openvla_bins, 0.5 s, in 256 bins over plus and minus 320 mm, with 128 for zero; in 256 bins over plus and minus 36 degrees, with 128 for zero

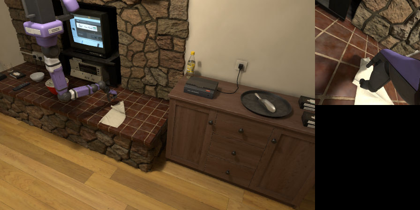R -436 -54 2113, -4 83 55, 68 -38 62, 21, tips 15 20 122, 15 75 123, 6 36 86, -9 32 78, -18 32 70. Base. Camera 1241, 3 -83 -56

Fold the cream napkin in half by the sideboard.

124 142 132 128 128 128 57 128 128 128 128 128 128 128 128 128 128 128 128 128 128 128 128 128 128
